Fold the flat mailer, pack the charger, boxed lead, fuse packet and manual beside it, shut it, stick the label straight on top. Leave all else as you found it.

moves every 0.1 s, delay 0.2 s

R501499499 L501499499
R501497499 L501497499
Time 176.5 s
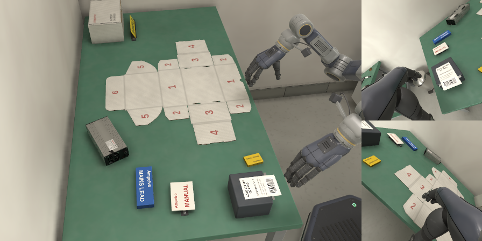C547 R576722512500600500404500470096t515488623i521606624m504606625r487607622l472604602e655723532 L582700391500600500596500530096t515512623i521394624m504394625r487393622l472396602e654701427

R501491500e500492500 L501491499e500492500
R502483500e500483500 L502483500e501484500
R502476499e499478500 L502477500e500478500
R502473499e498476501 L502474499e499476500
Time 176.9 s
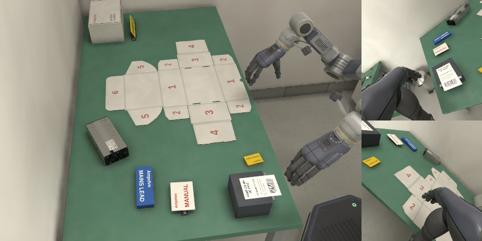C547 R576718512500600500404500470096t515488623i521606624m504606625r487607622l472604602e654719532 L582696391500600500596500530096t515512623i521394624m504394625r487393622l472396602e654697427

R501475499e498477501 L501475499e499477500
R501478499e499479500 L501479499e499480500
R501479499e500480500 L501480499e500481500
R501479500e500480500 L502480499e500480500
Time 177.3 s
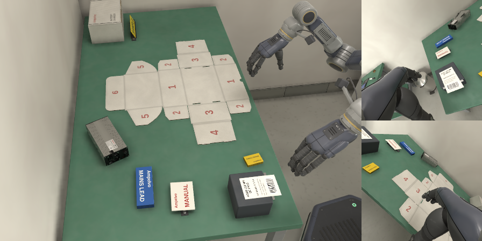C547 R576707512500600500404500471096t515488623i521606624m504606625r487607622l472604602e654709532 L582685391500600500596500529096t515512623i521394624m504394625r487393622l472396602e654686427

R501480500e500481500 L502480499e500481500
R501483499e501483498 L501484499e501483500
R501490499e503489497 L501491499e502489500
hold
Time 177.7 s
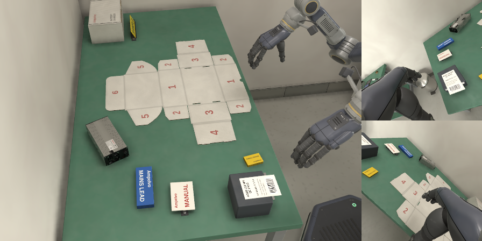C547 R576699512500600500404500470096t515488623i521606624m504606625r487607622l472604602e654700532 L582677390500600500596500530096t515512623i521394624m504394625r487393622l472396602e654678427

hold
L501499500
hold
R502499499
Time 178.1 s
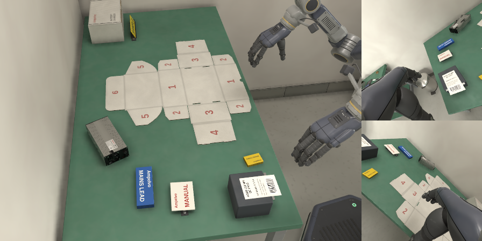C547 R575698512500600500404500470096t515488623i521606624m504606625r487607622l472604602e655699531 L582677391500600500596500529096t515512623i521394624m504394625r487393622l472396602e654677427

Lm500502500
Li498500500m500519499r500511501l500502501
Li496500500m500544485r500542494l502524507
Li495500500m501556462r502564467l506554496
Lm502543456r503553447l507562468
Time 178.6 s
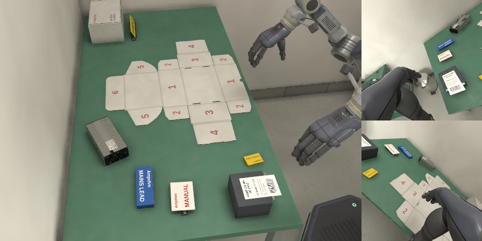C547 R576698512500600500404500470096t515488623i521606624m504606625r487607622l472604602e655699531 L582677391500600500596500530093t515512623i519394624m504414623r487408622l472401605e654677427

Li498500500m502519467r502525453l504540454
Lr501504475l502513464
Lm501502493
Lm500501496r500500498
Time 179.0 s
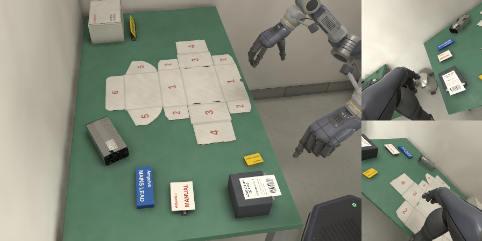C547 R576698512500600500404500470096t515488623i521606624m504606625r487607622l472604602e655699531 L582677391500600500596500530072t515512623i516395624m506456579r490460569l478462566e654677427

Rm500498500 Lm500500497r500500498l501500498
Ri498500500m500481499r500489501l500498501
Ri496500500m500456485r500458494l502476507 Ll500500498
Ri495500500m502444462r502436467l506446496 Ll500500498
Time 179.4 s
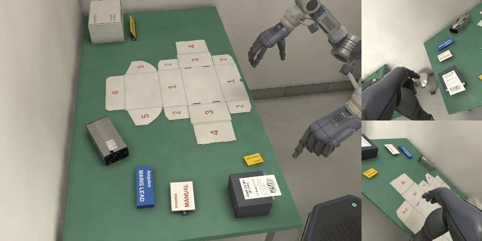C547 R576698512500600500404500470096t515488623i521606624m504602625r487605622l472604602e655699531 L582677391500600500596500530072t515512623i516395624m506456575r490460566l479461562e654677427

Rm502457456r503447447l507438468
Ri498500500m502480467r502475452l504460454 Ll500500498
Rm501495486
Rm500499493l501500485
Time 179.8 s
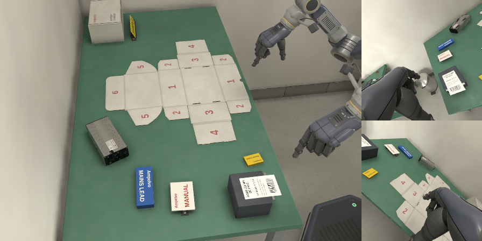C547 R576698512500600500404500470071t515488623i516604624m506544582r490539574l478538578e655699531 L582677391500600500596500530072t515512623i516395624m506456575r490460566l479461560e654677427

Rm500500495r500500498l501500497
Rl501500498 L501499499
L499497498500501502500
Rl500500498 L496494495499501503500e495501496
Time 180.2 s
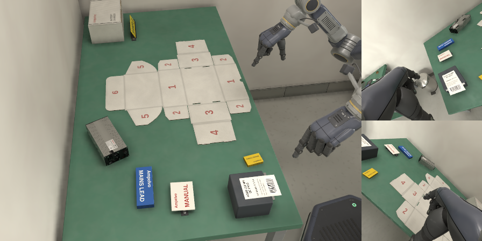C547 R576698512500600500404500470072t515488623i516605624m506543574r490540567l479539563e655699531 L582676391500600500596500529072t515512623i516395624m506456575r490460566l478461559e654677427

Rl500500498 L493490493499502505500e491505491
L490486491499503507500e489504489
L487483488497504509500e487505486
L485479486496505511500e485506483
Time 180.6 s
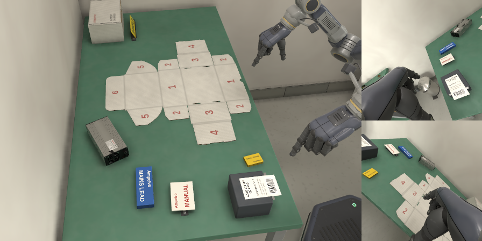C547 R576698512500600500404500470072t515488623i516605624m506543574r490540567l478539560e655699532 L578672388493600498596507526072t515512623i516395624m506456575r490460566l478461559e651678424

L484476485495506512500e483506479
L483473484494508513500e481507475
L483472483492509514500e481508471
L483471483490509514500e481509467
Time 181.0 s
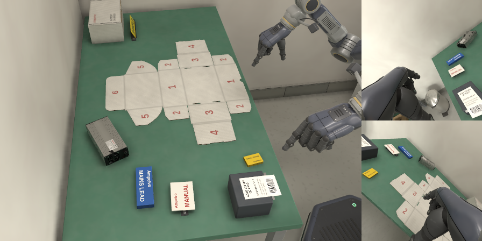C547 R576698512500600500404500470072t515488623i516605624m506543574r490540567l478539560e655699532 L570662382475597492595526516072t515512623i516395624m506456575r490460566l478461559e643681414

L485470484489510514500e482509464
L486471486487512514500e483510460
L488474488486513513500e485510456
L489479490485514512500e488510453
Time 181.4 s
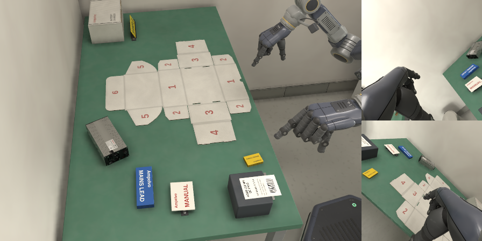C547 R576698512500600500404500470072t515488623i516605624m506543574r490540567l478539560e655699532 L561649374454587481589546494072t515512623i516395624m506456575r490460566l478461559e635684398

L491484492484515510500e492511451
L493491494483515508500e496510449
L494499496483516506500e501511447
L496508497484517504500e505511446
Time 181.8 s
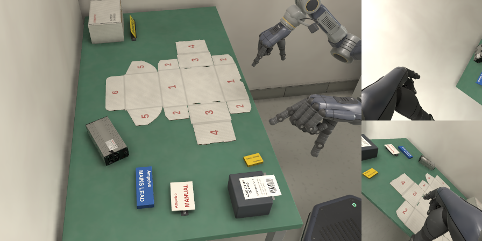C547 R576698512500600500404500470072t515488623i516605624m506543574r490540567l478539560e655699532 L556641371437573473577553463072t515512623i516394624m506456575r490460566l478461559e631689377

L498516496485517501500e509509446
L500525494485517499500e514509447
L502532493487517497500e519509449
L505539490489516495500e523509452
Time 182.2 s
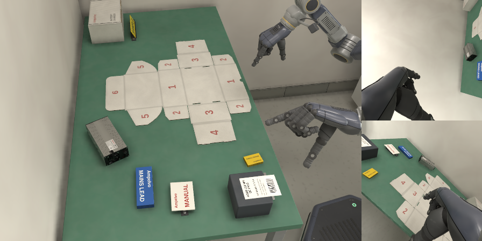C547 R576698512500600500404500470072t515488623i516605624m506543574r490540567l478539560e655699532 L553648369429564473562541434072t515512623i516394624m506456575r490460566l478461559e635693353

L508544487490515493500e527508455
L511547484491514492500e529506458
L513549480492512492500e531505461
L515551478493510491500e533504465
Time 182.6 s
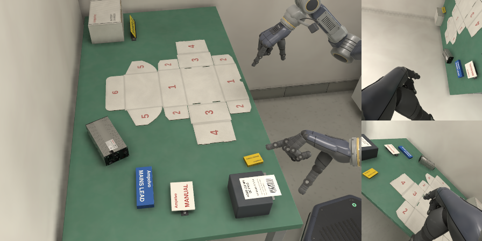C547 R576698512500600500404500470072t515488623i516605624m506543574r490540567l478539560e655699532 L556667364429567478548523415072t515512623i516394624m506456575r490460566l478461559e647697333

L517551477495509491500e533503470
L519549477497509491500e534503474
L521547478499508492500e533503478
L522543481501506493500e532502482
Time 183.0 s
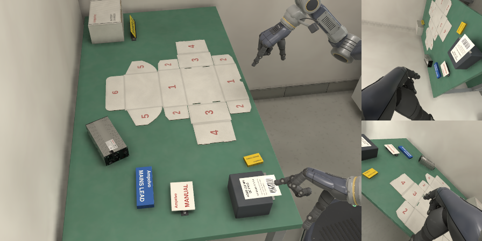C547 R576698512500600500404500470072t515488623i516605624m506543574r490540567l478539560e655699532 L563690354436574482537510408072t515512623i516394624m506456575r490460566l478461559e662699319

L523539483502505493500e529502485
L523535485503504493500e527501488
L521531487504503494500e524500490
L519526489504502495500e522501493
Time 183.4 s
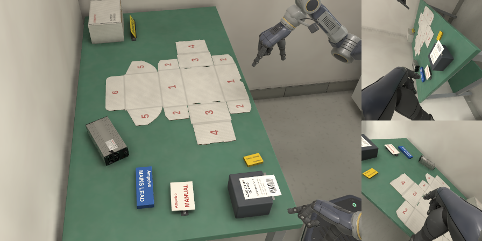C547 R576698512500600500404500470072t515488623i516605624m506543574r490540567l478539560e655699532 L573709347443581489531509405072t515512623i516394624m506456575r490460566l478461559e676700312

L518522491504501496500e519501495
L515517493503501497500e516500496
L512513494502501498500e511500497
L509509496502500498500e508500498
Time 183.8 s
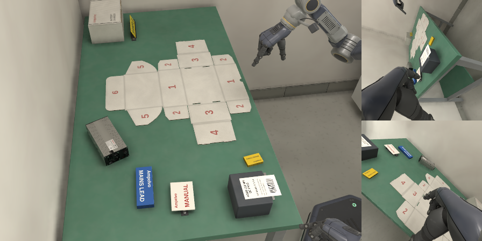C547 R576698511500600500404500470072t515488623i516605624m506543574r490540567l478539560e655699531 L581719343447585495529512405072t515512623i516394624m506456575r490460566l478461559e685700310

L506505498e504500499
Le501500499
L501500500
hold
